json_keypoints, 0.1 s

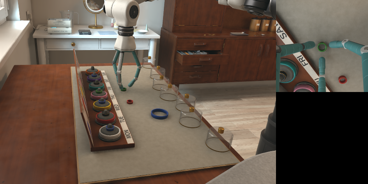R 513 -432 34, 0 0 -100, -20 98 0, 36, tips 0 -24 200, 21 12 199, -21 13 199. Base. Camera 1024 429 438, -52 -76 -40, -84 54 6
{"arm": {"points": [512.6, -431.8, 154.3, 518.2, -459.5, 34.3, 507.1, -404.4, 34.3], "thumb": [0.0, -24.2, 199.5], "index": [21.2, 12.5, 199.1], "middle": [-21.3, 12.6, 199.3]}, "base": [0.0, 0.0, 0.000]}

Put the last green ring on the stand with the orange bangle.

{"arm": {"points": [512.3, -432.1, 140.7, 516.7, -452.8, 20.7, 508.4, -411.5, 20.7], "thumb": [0.0, -17.2, 197.5], "index": [12.2, 7.5, 197.1], "middle": [-12.3, 6.6, 197.3]}}
